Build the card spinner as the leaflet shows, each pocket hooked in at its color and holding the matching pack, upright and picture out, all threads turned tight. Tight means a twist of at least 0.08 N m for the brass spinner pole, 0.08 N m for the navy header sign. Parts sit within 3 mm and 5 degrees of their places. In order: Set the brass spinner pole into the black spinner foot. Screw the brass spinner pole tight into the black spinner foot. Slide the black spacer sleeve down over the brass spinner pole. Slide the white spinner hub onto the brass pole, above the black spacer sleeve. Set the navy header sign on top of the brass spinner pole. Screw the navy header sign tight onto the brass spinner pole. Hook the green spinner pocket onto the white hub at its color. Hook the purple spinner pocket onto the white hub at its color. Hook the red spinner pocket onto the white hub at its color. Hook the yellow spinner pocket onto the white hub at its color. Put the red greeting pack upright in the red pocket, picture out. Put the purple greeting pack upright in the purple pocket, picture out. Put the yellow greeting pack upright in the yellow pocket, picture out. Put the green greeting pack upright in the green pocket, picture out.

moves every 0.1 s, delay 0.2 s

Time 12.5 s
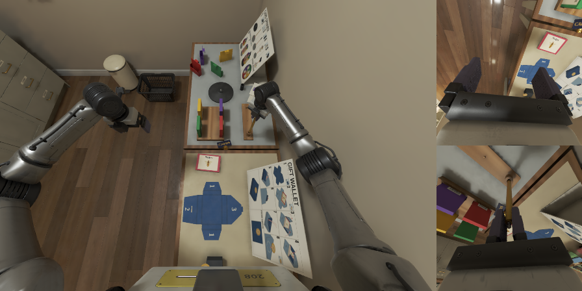C570 R548673352500600500576500435013e579623277 L418639320500600500600500500094e368600256

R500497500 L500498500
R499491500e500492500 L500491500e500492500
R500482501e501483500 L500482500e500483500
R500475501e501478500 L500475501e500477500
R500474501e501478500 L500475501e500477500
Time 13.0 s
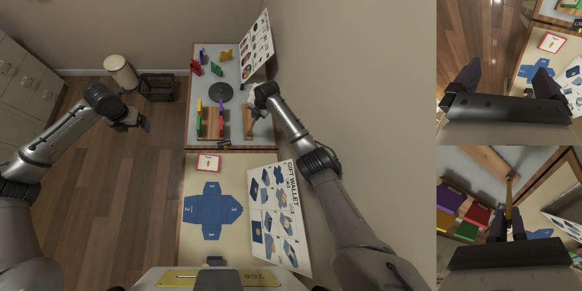C570 R548672352500600500576500435013e579623277 L418638320500600500600500499094e368599256

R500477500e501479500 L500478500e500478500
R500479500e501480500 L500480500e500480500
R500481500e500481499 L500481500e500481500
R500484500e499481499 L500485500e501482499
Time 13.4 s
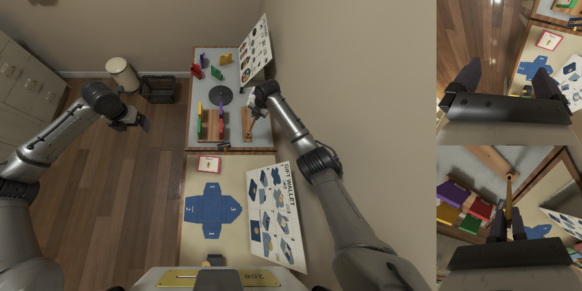C569 R547668355500600500577500436013e580620280 L418634320500600500600500501094e369596256

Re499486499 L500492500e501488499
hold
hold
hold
